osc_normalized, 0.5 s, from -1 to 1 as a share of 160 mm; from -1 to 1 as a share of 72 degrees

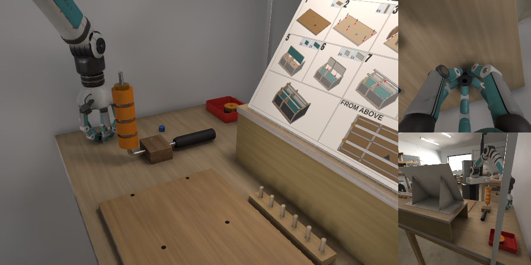R 653 23 16, 0 -1 -100, 56 83 0, 25, tips 0 -20 148, 21 -7 147, 12 17 148, -12 17 148, -20 -6 148. Base. Camera -80 -498 455, 85 27 -45, 30 -96 0

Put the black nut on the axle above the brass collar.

[0.000, 0.000, 0.000, 0.000, 0.000, 0.000, 0.90, 0.000, 0.086, -0.055, -0.118, 0.040, -0.078, -0.070, -0.099, -0.079, 0.073, -0.100, -0.079, 0.117, 0.039, -0.080, 0.000, 0.000, 0.000]
